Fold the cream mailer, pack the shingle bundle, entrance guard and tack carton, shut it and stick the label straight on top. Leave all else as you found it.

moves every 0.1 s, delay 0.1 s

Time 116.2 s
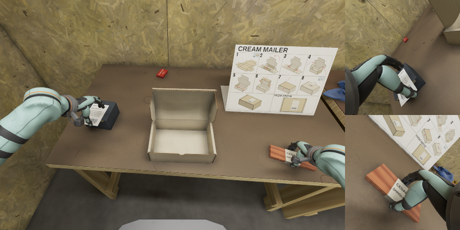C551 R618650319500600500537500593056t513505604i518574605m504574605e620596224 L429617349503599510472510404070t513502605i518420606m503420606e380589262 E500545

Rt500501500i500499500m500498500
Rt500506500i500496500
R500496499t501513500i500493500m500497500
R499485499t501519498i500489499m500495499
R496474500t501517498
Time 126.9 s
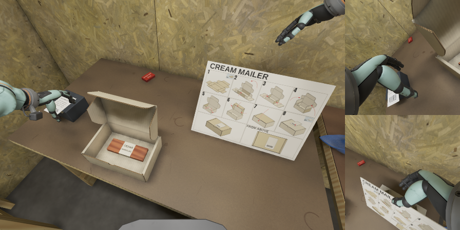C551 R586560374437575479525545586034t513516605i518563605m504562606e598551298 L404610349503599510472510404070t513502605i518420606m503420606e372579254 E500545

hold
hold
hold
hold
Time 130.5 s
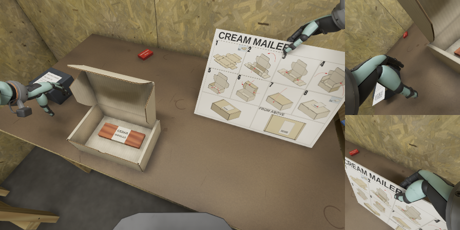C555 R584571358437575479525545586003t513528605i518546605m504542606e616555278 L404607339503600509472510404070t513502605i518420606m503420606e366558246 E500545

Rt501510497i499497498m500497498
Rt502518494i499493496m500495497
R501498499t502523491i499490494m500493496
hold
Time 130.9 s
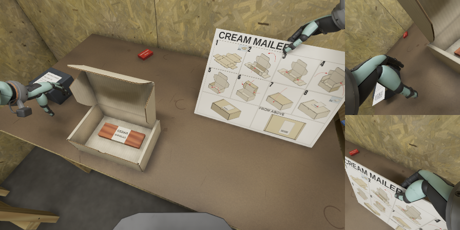C555 R584571358437575479525545586000t513531604i517543604m503541605e616555278 L404607339503600510472510404070t513502605i518420606m503420606e366558246 E500545

Ri499489495m501492496
hold
hold
R497493489504500499500t502519492i501489494
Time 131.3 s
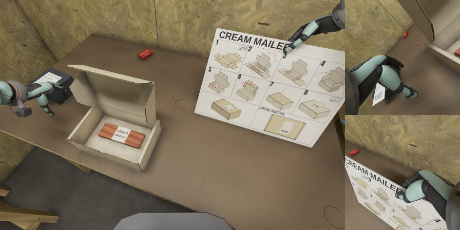C555 R585571358437575479525545586000t513532604i515542604m504541605e616555278 L404607339503600510472510404070t513502605i518420606m503420606e366558246 E500545

R493487478509500498500
R492484474511500497500
R492484474510500497500
R493481480508499498500
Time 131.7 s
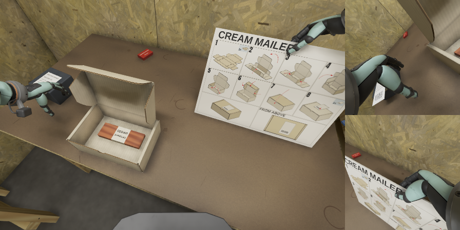C555 R582566350441580489527532591000t513532604i519542604m504541605e622555269 L404607339503600510472510404070t513502605i518420606m503420606e366558246 E500545

R494478487505499499500e504495494
R493477495i498490496m500491495
R489479501
R478484506500500501500
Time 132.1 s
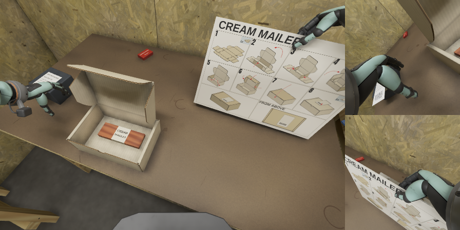C555 R578558346442582494527526593000t513532604i519542604m504541605e624552265 L404607339503600509472510404070t513502605i518420606m503420606e366558246 E500545

R468491510
R463496512
R461498513
R461498513e476504528
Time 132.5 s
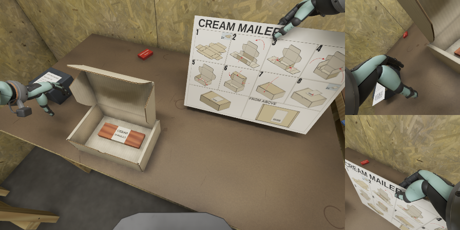C555 R564555351442581494527527593000t513532604i519542605m504541605e619550274 L404607339503600509472510404070t513502605i518420606m503420606e366558246 E500545

R461498513
R460498513
R461498513
R461498513
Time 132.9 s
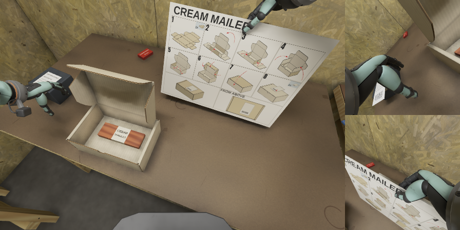C555 R546555358442581493527527593000t513531604i519542604m504541605e608550286 L404607339503600509472510404070t513502605i518420606m503420606e366558245 E500545

R463498512
R469502510
R477506508
R487511504
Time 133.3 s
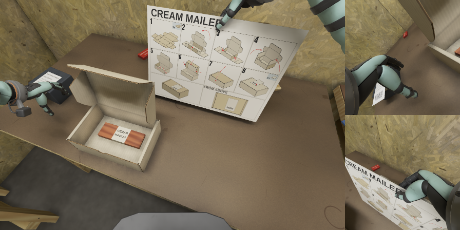C555 R530557364442581493527527593000t513531604i519542604m504541605e595550295 L404607339503600509472510404070t513502605i518420606m503420606e366558245 E500545

R496515502
R501515503499500501500
R504513506497500501500e493511502
R506510511495500502500
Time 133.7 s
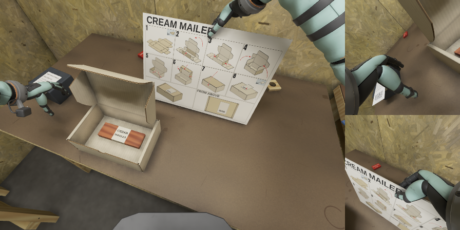C555 R529564366441581492527528592000t513531604i519542604m504541605e594553296 L404607339503600510472510404070t513502605i518420606m503420606e366558245 E500545

R506509514493500502500
R507509515493500502500
R507509515493500502500
R507509515493501502500
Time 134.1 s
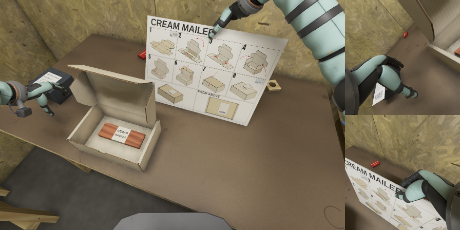C555 R532568373439577484525538589000t514532604i519542604m504541605e589554298 L404607339503600509472510404070t513502605i518420606m503420606e366558246 E500545

R507509513493501501500
R504505507496500501500
R502500501
hold
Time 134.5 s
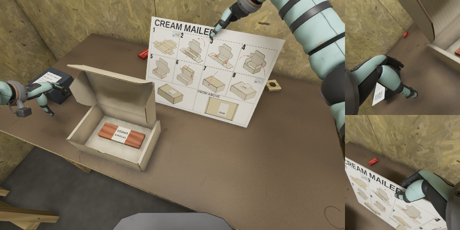C555 R533571377437574478525546585000t514531604i519542605m504541605e583552301 L404607339503600509472510404070t513502605i518420606m503420606e366558245 E500545

hold
R501499498t501515494i498493496m500493496
Rt500505499i499498499m500497499
Rt500499500i500501500m500501500
Rt500499500i501501500
Rt500499500i501502500m500502500
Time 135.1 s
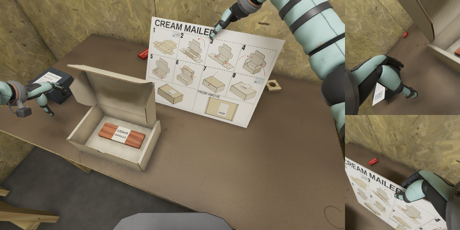C555 R534571377437575478525546586000t514530605i519543605m504542606e583553301 L404607339503600509472510404070t513502605i518420606m503420606e366558245 E500545

Rt500498500i501502500m500503500
Rt500495500i500507501m500508500
Rt499488500i500512501m500514500
Rt499486500i499516501m500518500
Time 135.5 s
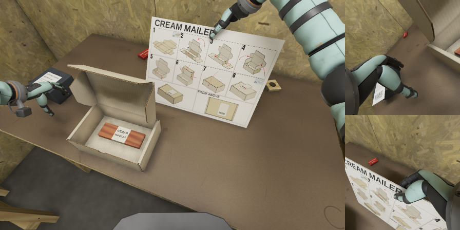C555 R533571377437575478525546585009t514526605i520548605m504547605e583553301 L404607339503600509472510404070t513502605i518420606m503420606e366558246 E500545

Rt499491500i499513500
Ri498508500m499507500
hold
hold
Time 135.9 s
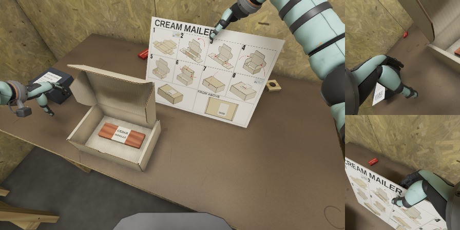C555 R533571377437575478525546585035t513515605i518563605m504563605e583553301 L404607339503600509472510404070t513502605i518420606m503420606e366558245 E500545

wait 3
R501497500
R503489504
R505480509
R505475511
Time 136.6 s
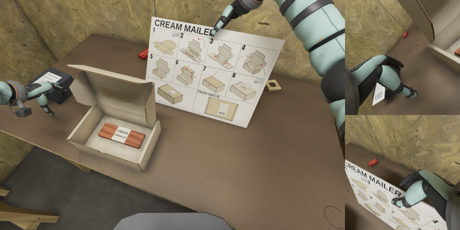C555 R534568379437575478525546585035t512515605i518563606m503563605e582551301 L404607339503600509472510404070t513502605i518420606m503420606e366558245 E500545

R507477510501500499500t500499500i500502500m500502500
R520487510502498496500t500493500i500508500m500508500
R535497510503496493500t500487500i500513500m500513500
R546506508504494491500t500483500i500516500m500516500
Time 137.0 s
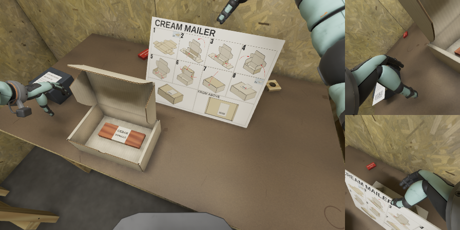C555 R543561385442578478524543587048t512509605i518570606m503570606e574540304 L404607339503600509472510404070t513502605i518420606m503420606e366558246 E500545

R553512505505493489500
R556515501506493488500
R556516497506492488500
R555519494506492489500
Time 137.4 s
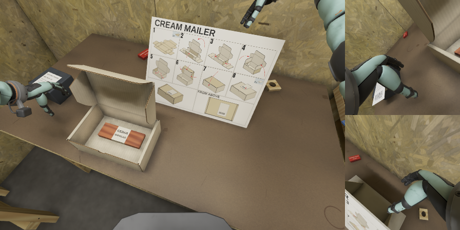C555 R568568387459589478520532593072t512497605i518581606m503581606e580540302 L404607339503600509472510404070t513502605i518420606m503420606e366558245 E500545

R553521493507492490500
R551525491507491490500
R549529490507490490500
R545533490507490490500
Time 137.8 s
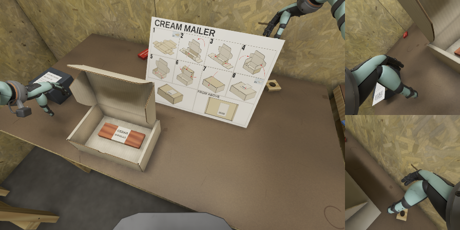C555 R588578384474595483512521597072t512497605i518581606m503581605e591546298 L404607339503600510472510404070t513502605i518420606m503420606e366558245 E500545

R542537490507491490500
R536543491508491491500
R530547492508490491500e516525484
R524551494508490491500
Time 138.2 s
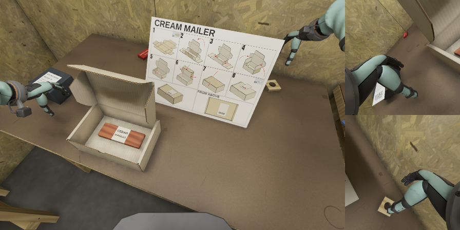C555 R606597381490599491500509600072t512497605i518581606m503581605e602558290 L404607339503600510472510404070t513502605i518420606m503420606e366558246 E500545

R517550496508490492500
R508531497506494496500
R502509498
hold
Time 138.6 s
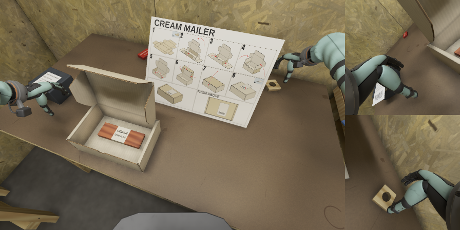C555 R613614380500600500489500599072t512497605i518581606m503581605e605568285 L404607339503600509472510404070t513502605i518420606m503420606e366558245 E500545

hold
hold
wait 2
R499497498
hold
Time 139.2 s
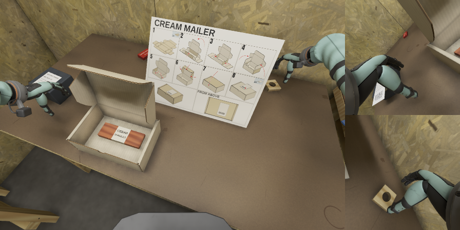C555 R612614380500600500489500599072t512497605i518581606m503581605e605568285 L404607339503600509472510404070t513502605i518420606m503420606e366558246 E500545

hold
hold
R499509498
R498519497
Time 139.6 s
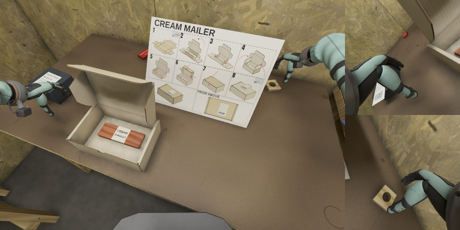C555 R612614380500600500489500599072t512497605i518581606m503581605e605568285 L404607339503600509472510404070t513502605i518420606m503420606e366558246 E500545

R498522497500499499500
R499522497t500502500i500498500m500498500
R499520497500500500500t500504500i500496500m500495500
R499517498
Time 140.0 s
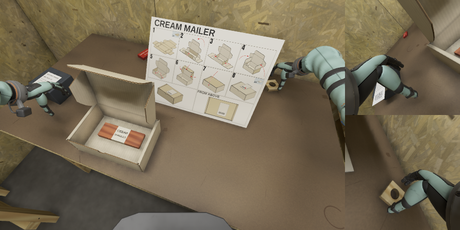C555 R612625379501600500488500599070t512498605i518580606m503580605e603572285 L404607339503600509472510404070t513502605i518420606m503420606e366558246 E500545

R500509498t500503500i500496500m500495500
R500502498t500503500i500496500m500495500
Rt500503500m500495500
Rt500503500i500496500m500495500
